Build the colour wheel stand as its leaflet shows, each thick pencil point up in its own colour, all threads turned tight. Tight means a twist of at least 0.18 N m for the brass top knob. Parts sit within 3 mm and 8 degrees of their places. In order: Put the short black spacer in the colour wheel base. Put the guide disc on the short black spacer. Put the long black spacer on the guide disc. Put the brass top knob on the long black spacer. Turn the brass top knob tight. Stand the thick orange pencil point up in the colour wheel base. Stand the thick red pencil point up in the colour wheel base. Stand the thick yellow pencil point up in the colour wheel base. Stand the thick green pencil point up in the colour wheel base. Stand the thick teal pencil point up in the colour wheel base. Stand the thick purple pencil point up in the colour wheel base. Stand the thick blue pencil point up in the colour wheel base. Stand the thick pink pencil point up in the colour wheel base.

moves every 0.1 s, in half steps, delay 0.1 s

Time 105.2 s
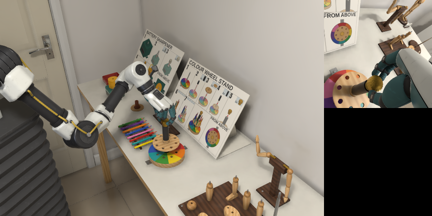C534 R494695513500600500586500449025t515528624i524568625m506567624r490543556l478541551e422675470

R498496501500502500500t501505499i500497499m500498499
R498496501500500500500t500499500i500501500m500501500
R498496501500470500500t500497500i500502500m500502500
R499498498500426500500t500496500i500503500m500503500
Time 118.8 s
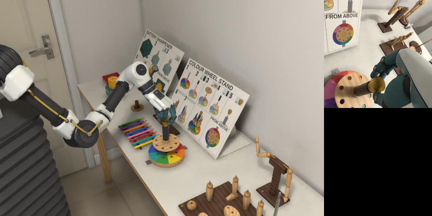C534 R494696514500600500586500450021t505529623i525562624m506568625r490542556l478541551e421675470

R496496495t499500500i500499500m500499500r501500500l500500501
R495496494500504500500t492498499i500502500m500502500
R495496494t491496499i500505500m500503500r500499500
R494486496500500500500t497492499i500509500m500506499r500499502l501499502
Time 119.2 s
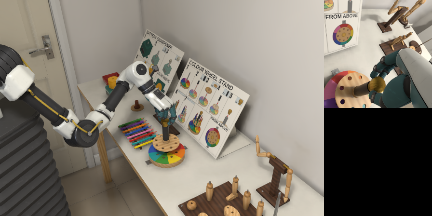C534 R494695514500600500586500449025t509527624i526563625m506571626r491542556l478542552e422675471

R496468500500496500500t504493501i499508500l501498503
R492456506502488499500t507496501i498507500m500501499r500499506l501497504
R486454513504478498500t507499501i498502500m500498500r499499504
R478462519505468497500l501499503
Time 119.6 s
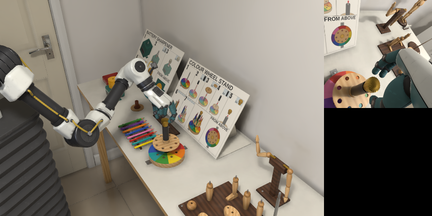C534 R494691514500600501587500451040t510520624i525573625m506576625r491541559l479540555e423675470

R476466523505462496500t503501501r500500502l500500502
R474476524505460497500t502512500i500490500m500489500r500500504l500501503
R475480526507458497500m500488500r500500504
R475486526507458497500t500510500i500490500m500493500
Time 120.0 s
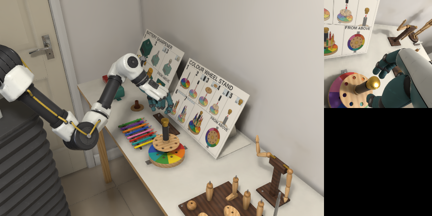C534 R490684518502600504597499474034t515522624i523571625m506571625r490540564l479539558e422675466

R475490527507458497500t500503500i500496500m500496500
R475494527507460497500t500498500i500501500m500499500
R474496528507460497500t501506498i500498499m500494498r500500499l500500499
R475498530507460497500t500501500i500498500m500499500r500499500l500499500
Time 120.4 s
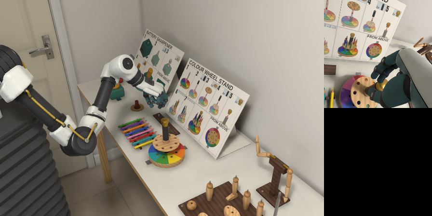C534 R485683524502600509600498503017t515531624i524563625m506562625r490540566l479539559e422675459

R473502531505458497500t501507499i500497500m500497499r500500499l500500499
R475506530505458497500t501514495i499493498m500494497r500500497l501500498
R474506533508460498500t500498500i500501500m500501500r500501500l501500501
R474510533508460498500t499494502i500502501m500504502
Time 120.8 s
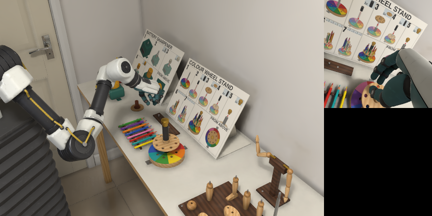C534 R480684530501599513595495531005t516539622i523559624m506558624r490540565l478539558e422675453

R473512535507460497500r500500502
R473518535507460497500m500502501
R473520535505458497500
R473522535505458497500
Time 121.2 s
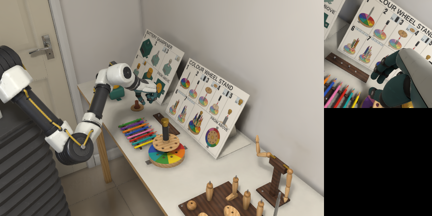C534 R475687537499598518582491556014t515533624i523561625m506561625r490540566l479539560e421675449

R474526537508460498500
R473532540508460498500
R471534541505460497500
R471534541505458497500
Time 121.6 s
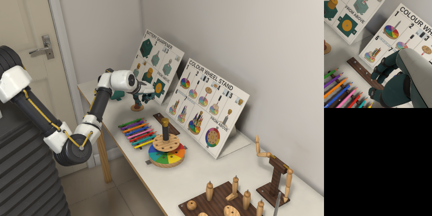C534 R470693544494598521563487576014t515532624i523561625m506561625r490540566l479539560e419675449

R472538543508458498500
R472540543508460498500
R471544545505460497500
R469546546505460497500
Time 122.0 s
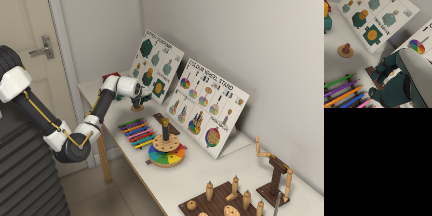C534 R464701553490597523538483591014t515532624i523561625m506561625r490540566l479539560e417678455

R467552547505460497500
R470550543505462497500
R474544539505468497500
R482528527504478498500
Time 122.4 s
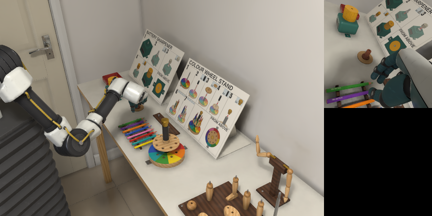C534 R458711562485596522512479597014t515532624i523561625m506561625r490540566l479539560e414680466

R490512511502488499500
R496500502
hold
hold
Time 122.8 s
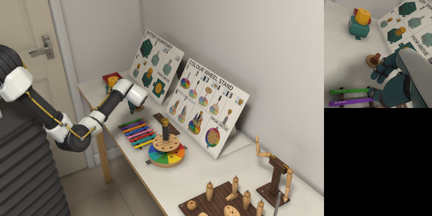C534 R456716565483596522501477597014t515532624i523561625m506561625r490540566l479539560e414680471

hold
hold
R496496502
hold
R496496500
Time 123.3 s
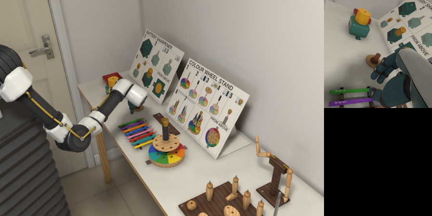C534 R456716565483596522501477597014t515532624i523561625m506561625r490540566l479539560e414680471

hold
hold
hold
B500499501
B498496504
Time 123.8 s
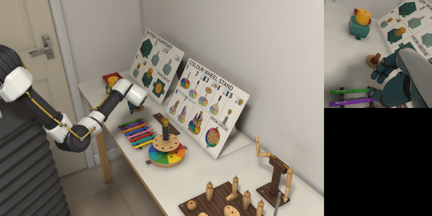C534 R455715565483596522501477597014t515532624i523561625m506561625r490540566l479539560e414680470

B496491509
B494485514
B492480519
B489476524
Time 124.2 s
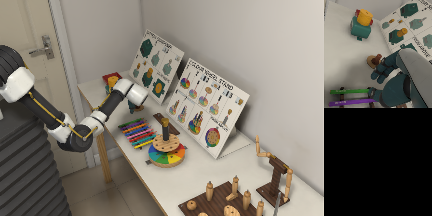C534 R456715565482596522498478597014t515532624i523561625m506561625r490540566l479539560e417680469

B488472527
B487468531
B485464535
B484461538
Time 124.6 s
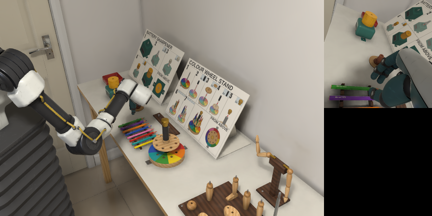C534 R457715564481596520490477597014t515532624i523561625m506561625r490540566l479539560e425680466

B483459539
B483458540
B483457542
R496496502 B483456543
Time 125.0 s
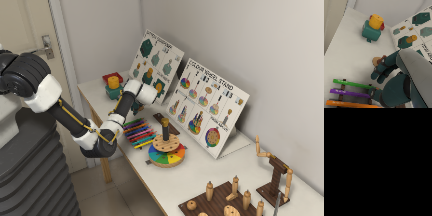C534 R458715563478596518479477595014t515532624i523561625m506561625r490540566l479539560e438680461

B482456542
B482456541
B483459540
B484460539
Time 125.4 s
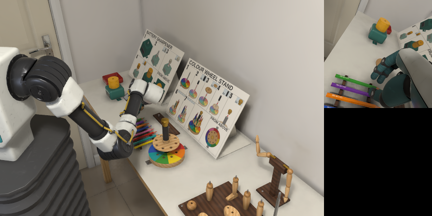C534 R460715562476596515468477592014t515532624i523561625m506561625r490540566l479539560e452680459

B485463536
B487467532
B488470529
B489474525
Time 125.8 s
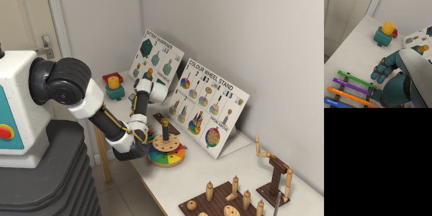C534 R462715561475596513458477588014t515532624i523561625m506561625r490540566l479539560e465680458

B491478521
B493483516
B495489511
B497494507
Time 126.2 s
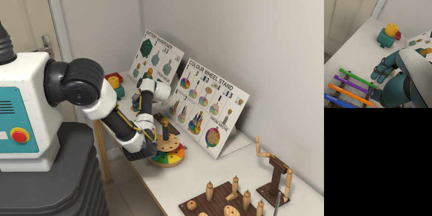C534 R463715561474596511454477586014t515532624i523561625m506561625r490540566l479539560e472680458

hold
hold
hold
hold
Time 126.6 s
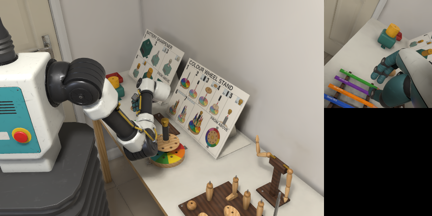C534 R462715561474596511453478585014t515532624i523561625m506561625r490540566l479539560e473680458

hold
hold
hold
hold
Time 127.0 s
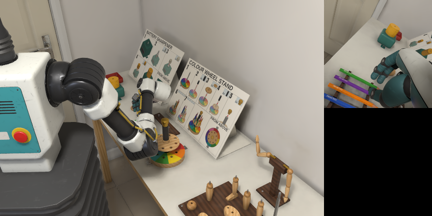C534 R463715561474596511453477585014t515532624i523561625m506561625r490540566l479539560e474680458

R494512501
R491530504
R489550505
R487556506
R489554505
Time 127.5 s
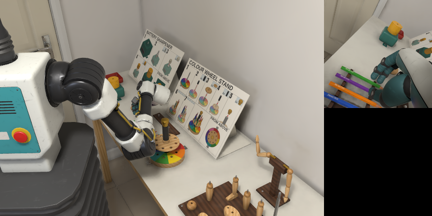C534 R462721562474596511453477585014t515532624i523561625m506561625r490540566l479539560e471680459

R491542504
R496522502
R497506499
hold
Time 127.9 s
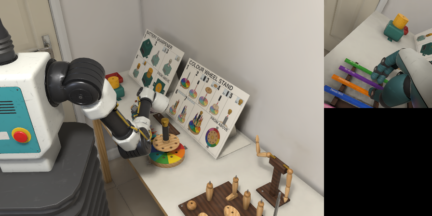C534 R460731563474596511453478585014t515532624i523561625m506561625r490540566l479539560e468681461

hold
R501504493
R506510488
R506518488
R503520492
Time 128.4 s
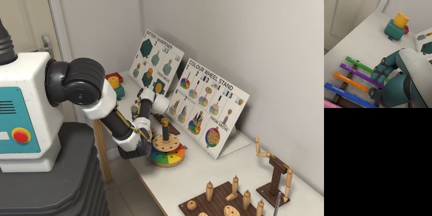C534 R461732562474596511453478585014t515532624i523561625m506561625r490540566l479539560e468681460

R498520496
R497514499
hold
Rt500499500
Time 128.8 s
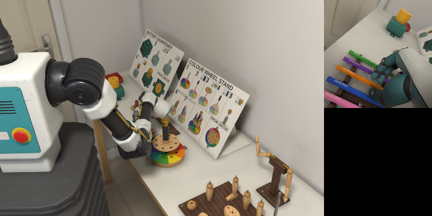C534 R461736561474596511453477585013t515533624i523561625m506561625r490540566l479539560e468681461

hold
Rt500505500i500495500m500495500
Rt500504500
Rt500504500i500495500m500495500
Rt500501500i500498500m500499500
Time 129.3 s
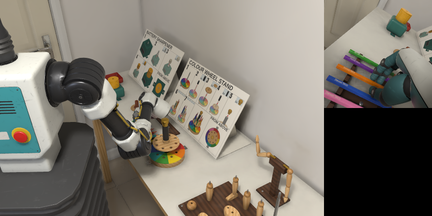C534 R461736561474596511453478585008t515536624i523558626m506558626r490540566l479539560e468681461

Rt500502499i500499499m500499499r500500499l500500499
Rr500500498l500500498
hold
hold
hold
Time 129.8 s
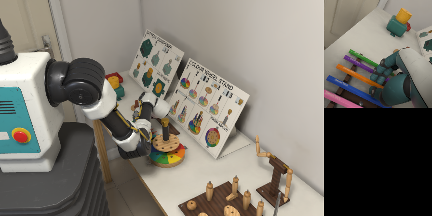C534 R461736561474596511453478585007t515536624i524557625m506558625r490540564l479539558e468681461

R499484498500502500500
R500470496498504501500
R503460492493510503500
R505460487486514509500
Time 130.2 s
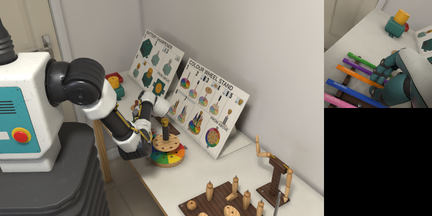C534 R461733561474596511455478586007t515536624i524557625m506558625r490540564l479539558e469681460

R509456482481520511500
R514454478476524514500
R513452476474528515500
R513454476474528515500
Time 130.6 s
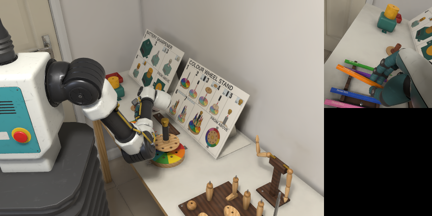C534 R464725557467594502469488594007t515536624i524557625m506558625r490540564l479539558e472681456

R513454476472526516500
R513456476472526516500
R514456478473526517500
R514460478472526516500
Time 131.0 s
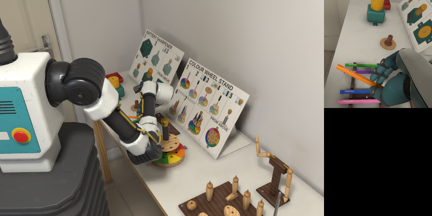C534 R466716552456589492489504599007t515536624i524557625m506558625r490540564l479539558e477680453

R514460478472526516500
R512460479472526516500
R515460480472526516500
R515462480472524516500
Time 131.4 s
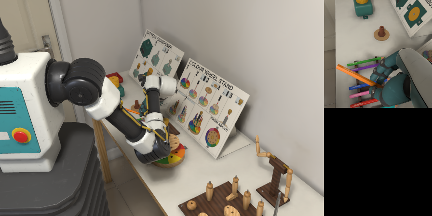C534 R469708547444582485505522597007t515536624i524557625m506558625r490540564l479539558e483677452

R515462480472524516500
R515464480472524516500
R515464481472524516500
R515466481473524517500
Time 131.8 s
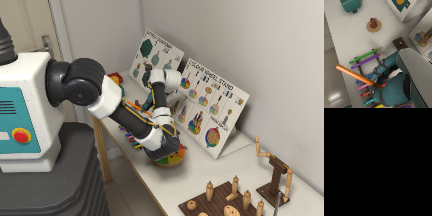C534 R472701543433571480518542589007t515536624i524557625m506558625r490540564l479539558e491672451

R516466483471524518500
R517466481470524517500
R516468483470524517500
R516470483472522516500
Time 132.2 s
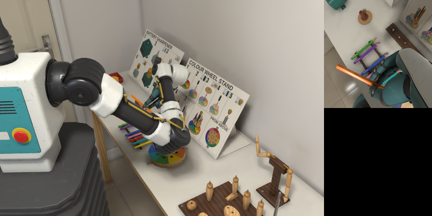C534 R475694539421558480526561575007t515536624i524557625m506558625r490540564l479539558e499666450

R516470483472522516500
R518470482470522517500
R516474483471524518500
R517474485471522518500
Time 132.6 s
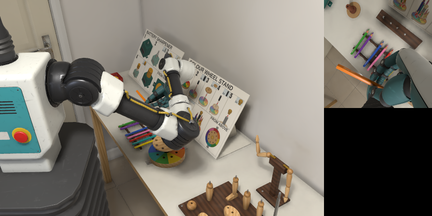C534 R478688536412545483529578556007t515536624i524557625m506558625r490540564l479539558e506660449

R517476485470522517500
R519478484470522517500
R517480485471522518500
R518480482471522518500
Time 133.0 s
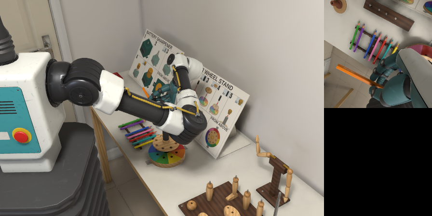C534 R482684534405531490526590534007t515536624i524557625m506558625r490540564l479539558e511653448

R516482483471520518500
R517484485471520518500
R517486485471520518500
R517486485471520518500
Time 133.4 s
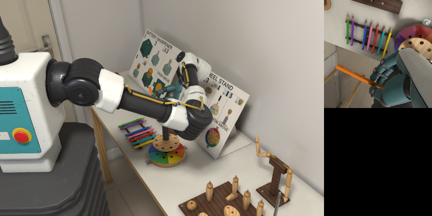C534 R486680531401517500516598512007t515536624i524557625m506558625r490540564l479539558e515648446

R517488485469520519500
R517490485469520519500
R516492483469520519500
R516492483471520518500
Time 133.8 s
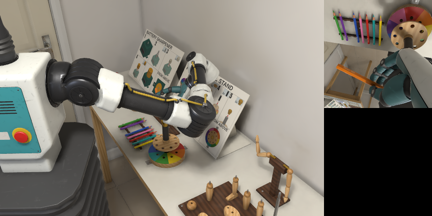C534 R490678529401505512503599489007t515536624i524557625m506558625r490540564l479539558e517644445

R516494483469520519500
R516496483469518519500
R515500484469518519500
R515500484472518520500
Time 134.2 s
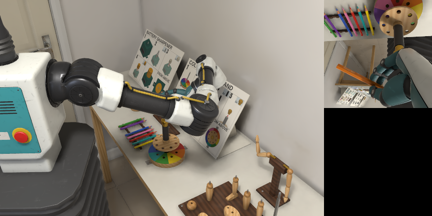C534 R494677526403495526487594469007t515536624i524557625m506558625r490540564l479539558e519642444

R514502482472518520500
R514504482470518521500
R512506483469518519500
R511508481469518519500
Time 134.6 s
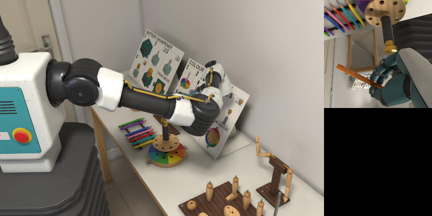C534 R497678523409488540469583453007t515536624i524557625m506558625r490540564l479539558e519641442

R511508481470518521500
R511510481470516521500
R511512481470516521500
R511514481470516521500
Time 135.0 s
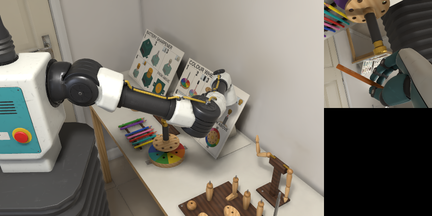C534 R500680520416486553452566442007t515536624i524557625m506558625r490540564l479539558e520641440

R510518480470516521500
R508518480470516521500
R506520480468516522500
R506522480468514522500
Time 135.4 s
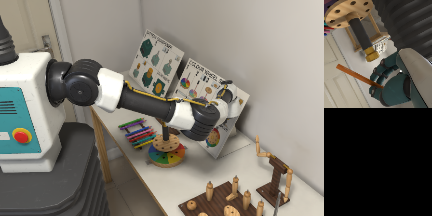C534 R503685517426487566436544437007t515536624i524557625m506558625r490540564l479539558e519642438

R507524479471514523500
R506528480471514523500
R505532478469514524500
R503532479470512521500
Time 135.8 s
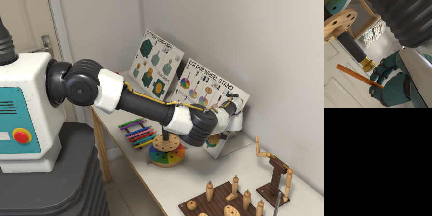C534 R505691513434490575425520437007t515536624i524557625m506558625r490540564l479539558e517645437

R500520487480508514500
hold
hold
hold
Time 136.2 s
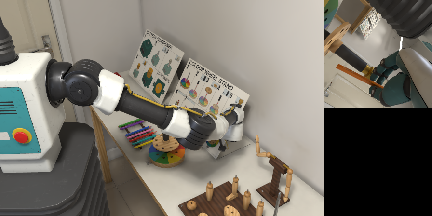C534 R506695511439494579421506439007t515536624i524557625m506558625r490540564l479539558e516649436

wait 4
R497510495492502506500
R499522489484506512500
R498528487484506512500
R499522489488504508500
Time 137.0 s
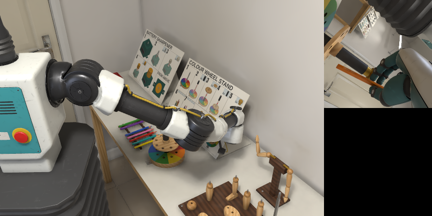C534 R506697510440496580420500440007t515536624i524557625m506558625r490540564l479539558e514650437

R497514495493502503500
hold
hold
hold
